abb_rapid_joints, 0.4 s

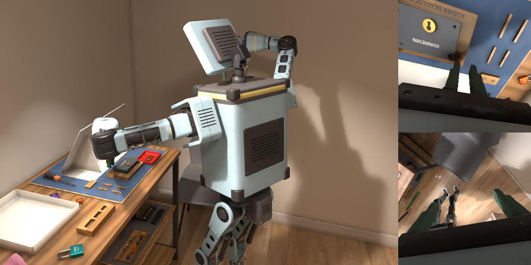R joints -16 137 32 92 131 -86 24, 436 -362 1260, 0 0 -100, 0 -100 0, 110. L joints 70 72 -71 103 -103 81 68, 414 438 940, 3 2 -100, -60 80 0, 19. Torso joints 509. Base. Camera -921 972 1728, 71 -58 -40, -62 -79 3
T_ROB_R: MoveAbsJ [-15.9,136.8,32.0,92.1,131.0,-86.2,24.3], vmax, fine, tool0;
T_ROB_R: g_MoveTo 110.0;
T_ROB_L: MoveAbsJ [69.9,72.1,-71.3,102.9,-103.0,81.4,67.5], vmax, fine, tool0;
T_ROB_L: g_MoveTo 19.2;
Set_torso [508.5];
Set_base [0.0,0.0,0.0];

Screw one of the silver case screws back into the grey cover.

T_ROB_R: MoveAbsJ [-16.0,136.8,32.0,92.0,131.0,-86.2,24.2], vmax, fine, tool0;
T_ROB_L: MoveAbsJ [66.8,74.7,-68.2,98.1,-102.1,79.7,105.7], vmax, fine, tool0;
Set_base [0.1,0.3,0.0];
